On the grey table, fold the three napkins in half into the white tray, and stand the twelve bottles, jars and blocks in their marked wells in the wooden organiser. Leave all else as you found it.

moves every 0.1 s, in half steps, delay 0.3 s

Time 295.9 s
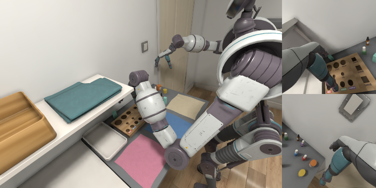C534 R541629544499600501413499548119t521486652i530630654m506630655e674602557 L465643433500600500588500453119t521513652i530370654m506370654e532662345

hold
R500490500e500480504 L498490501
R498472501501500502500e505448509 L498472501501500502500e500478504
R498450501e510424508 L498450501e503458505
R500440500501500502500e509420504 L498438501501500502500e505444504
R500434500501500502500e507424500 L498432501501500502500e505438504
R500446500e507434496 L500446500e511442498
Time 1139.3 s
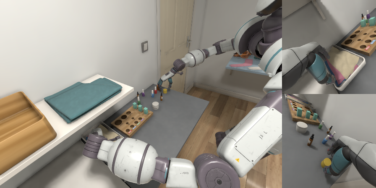C534 R542678524495600500400495499050t521523653i530593655m506594655e677606564 L425668370490598518550520416074t521490653i530395655m505395654e547624302

hold
hold
Rt500503500i500496500m500496500
Rt500505500i500494500m500495500
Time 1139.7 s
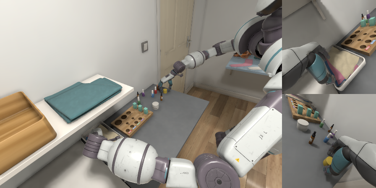C534 R542681523495600500400495499049t521524653i530593655m506593655e677607564 L425668370490598518550520416074t521490653i530395655m505395654e547624302

Rm500495500
Rt500504500i500494500m500495500
Rt500504500i500494500m500495500
Rt500504500i500494500m500495500
Rt500505500i500494500m500495500
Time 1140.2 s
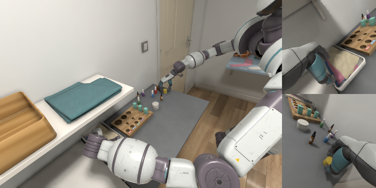C534 R542681523495600500400495499039t522528653i530587655m506587655e677607564 L425668370490598518550520416074t521490653i530395655m505395654e547624302

Rt499500500i500494500m500500499
Rt500503499i500498499m500499499
Rt500508498i500497498m500497499
Rt501511497i500496498
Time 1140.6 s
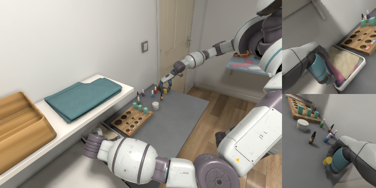C534 R542681523495600500400495499031t522530654i530580655m506583655e677607564 L425668370490598518550520416074t521490653i530395655m505395654e547624302

Rt501509498
Rm500496499
hold
hold
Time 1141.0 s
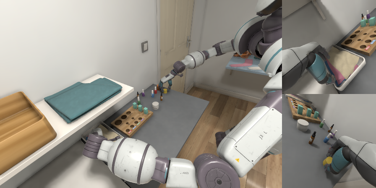C534 R542681523495600500400495499029t522532653i530580654m506583655e677607564 L425668370490598518550520416074t521490653i530395655m505395654e547624302

R500480500
R500460500
R500440500
R499434498
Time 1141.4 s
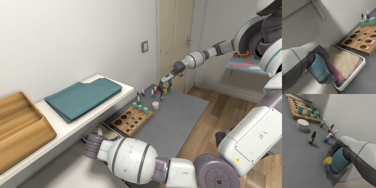C534 R542680523495600500400495499029t522532653i530580654m506583655e677606564 L425668370490598518550520416074t521490653i530395655m505395654e547624302

R485430491
R469436479
R451450467
R439466458
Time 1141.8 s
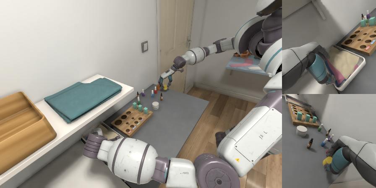C534 R541666523494600500400494499029t522532653i530580654m506583655e676601566 L425667370490598518550520416074t521490653i530395655m505395654e547624302

R435480451e424558476
R438486449e422554473
R437488447501502502500e420552469
R435492444
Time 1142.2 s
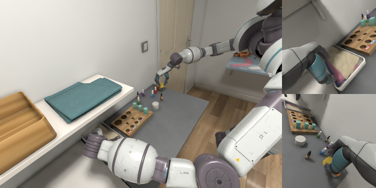C534 R530658514495600499400495499029t522532653i530580654m506583655e663611563 L425668370490598518550520416074t521490653i530395655m505395654e547624302

R431490442
R431492442
R433496441
R433498441503502501500
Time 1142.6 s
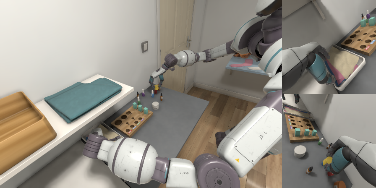C534 R516656503495600500400495500029t522532653i530580654m506583655e646622556 L425667370490598518550520416074t521490653i530395655m505395654e547624302

R434498442
R435498444t500510498i499494499m500495498
R434500447t500508499i499495499m500496498
R433500445t500510498i500494498m500495498e427510454
